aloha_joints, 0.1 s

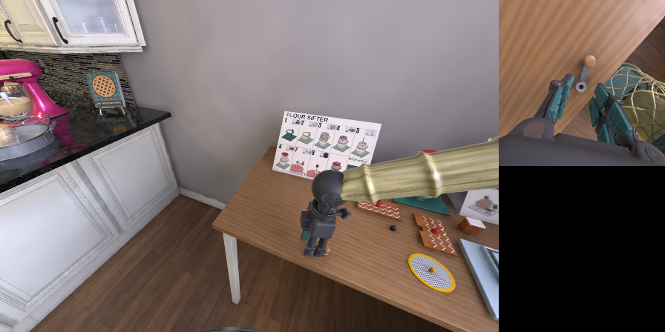R joints 126 28 57 132 -74 -59 -18, 501 -16 873, 0 0 -100, -95 -31 0, 40. Torso joints 532. Base. Camera 131 34 1397, 75 32 -58, 39 -92 0
[2.192, 0.480, 0.989, 2.300, -1.297, -1.035, -0.308, 0.36, 0.532, 0.000, 0.000, 0.000]

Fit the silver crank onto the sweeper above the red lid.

[2.162, 0.472, 0.972, 2.305, -1.346, -1.017, -0.295, 0.36, 0.531, 0.000, 0.000, 0.000]
